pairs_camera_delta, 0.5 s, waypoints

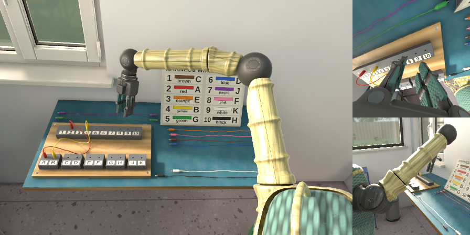R -228 -32 1131, -19 87 46, 83 39 -40, 32. Base. Camera 931, 10 -72 -69

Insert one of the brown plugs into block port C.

position x=+158 y=+42 z=+19 rotation rx=+4.5 ry=+27.7 rz=+16.4 | base forward=+0 left=+0 turn_left=+0.0
